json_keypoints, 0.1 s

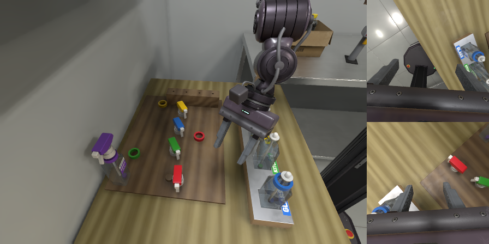R 459 -382 203, 46 -2 -89, -4 -100 0, 57. L 441 -51 326, 0 0 -100, 0 -100 0, 110. Base. Camera 723 -284 562, -52 -49 -70, -67 74 -2
{"right": {"points": [403.9, -380.5, 309.7, 461.0, -343.9, 203.4, 457.7, -421.1, 203.1]}, "left": {"points": [441.1, -51.6, 445.8, 440.7, -116.2, 325.6, 440.8, 13.8, 325.9]}, "base": [0.0, 0.0, 0.000]}

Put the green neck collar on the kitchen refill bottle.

{"right": {"points": [417.7, -425.8, 296.1, 479.2, -393.5, 190.9, 471.3, -470.3, 191.0]}, "left": {"points": [441.0, -51.0, 445.8, 440.8, -115.6, 325.6, 440.8, 14.4, 326.0]}, "base": [-0.1, -0.1, 0.000]}
